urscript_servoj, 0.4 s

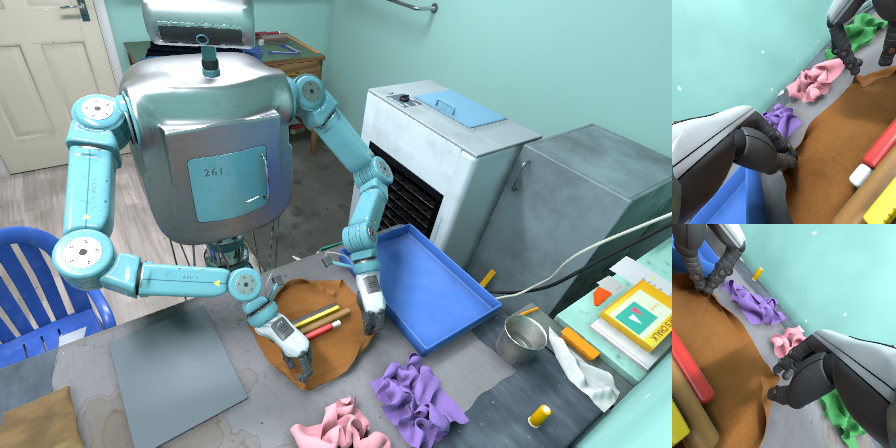R joints 69 23 -92 89 17 -53 72, 570 -31 44, 20 7 -98, 93 31 21, 22, tips 14 27 125, 23 64 129, 4 65 126. L joints 40 36 -52 100 14 -54 45, 564 162 45, 23 -5 -97, -95 21 -24, 0, tips 13 -40 125, 21 -47 125, 3 -47 126. Torso joints 318. Base. Camera 945 -253 814, -62 46 -64, 53 84 9
servoj([1.2091, 0.4051, -1.5975, 1.5579, 0.2925, -0.9203, 1.2615]) # right
rq_move(196) # right
set_thumb([0.014, 0.027, 0.125]) # right
set_index([0.023, 0.064, 0.129]) # right
set_middle([0.004, 0.065, 0.126]) # right
servoj([0.6972, 0.6266, -0.9130, 1.7439, 0.2417, -0.9339, 0.7923]) # left
rq_move(255) # left
set_thumb([0.013, -0.040, 0.125]) # left
set_index([0.021, -0.047, 0.125]) # left
set_middle([0.003, -0.047, 0.126]) # left
set_torso([0.318])
set_base([0.000, 0.000, 0.0000])

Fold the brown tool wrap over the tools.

servoj([1.3520, 0.4276, -1.7360, 1.4600, 0.6385, -0.6066, 0.9235]) # right
rq_move(139) # right
set_thumb([0.014, 0.018, 0.124]) # right
set_index([0.022, 0.076, 0.125]) # right
set_middle([0.004, 0.076, 0.126]) # right
servoj([0.6979, 0.6276, -0.9126, 1.7466, 0.2423, -0.9358, 0.7923]) # left
set_thumb([0.018, -0.065, 0.114]) # left
set_index([0.019, -0.032, 0.117]) # left
set_middle([0.005, -0.039, 0.121]) # left
